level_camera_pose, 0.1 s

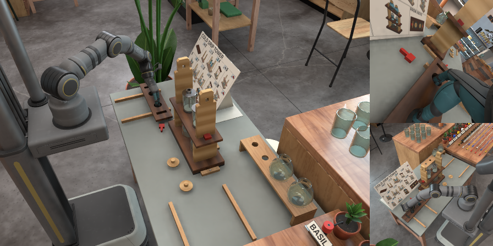R -176 987 1274, 0 100 1, 34 0 -94, 75, tips 13 -4 105, 17 85 106, 4 82 105. Base. Camera 1011, -2 67 74, 100 3 0
R456747569500600501534500406075t500500500i500500500m500500500 B500500500

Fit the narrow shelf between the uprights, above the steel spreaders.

R456747569500600501534501406059t500511500i500503499m500491500
